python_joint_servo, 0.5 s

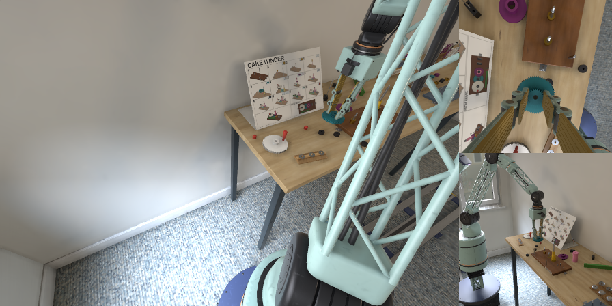R joints 52 28 107 1 46 38, 469 -554 120, 0 2 -100, -100 2 0, 33. Torso joints 29. Base. Camera 51 174 608, 61 -31 -73, -46 -89 0
arm.servo_j([0.907, 0.493, 1.862, 0.015, 0.802, 0.669])
arm.gripper.move(0.033)
torso.move(0.029)
base.move(0.000, 0.000, 0.000)

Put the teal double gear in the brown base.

arm.servo_j([1.006, 0.589, 1.622, -0.002, 0.932, 0.583])
arm.gripper.move(0.022)
